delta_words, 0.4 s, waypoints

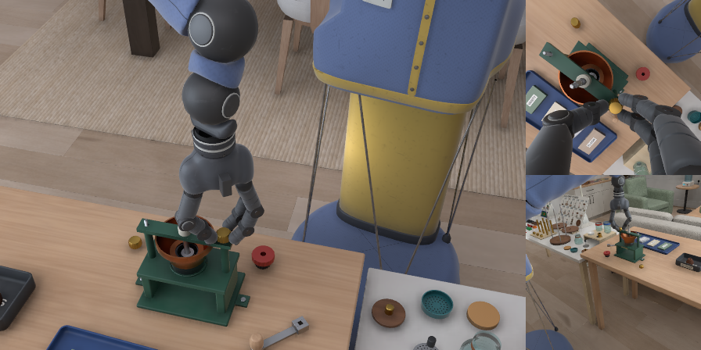R -71 743 693, 0 100 0, 93 0 36, 14, tips 0 -19 176, 15 17 177, -15 18 178. Camera 925, 0 67 74, 100 0 0

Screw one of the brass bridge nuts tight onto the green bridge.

R away 3 cw 44 close 14t500508497i500494498m500492497
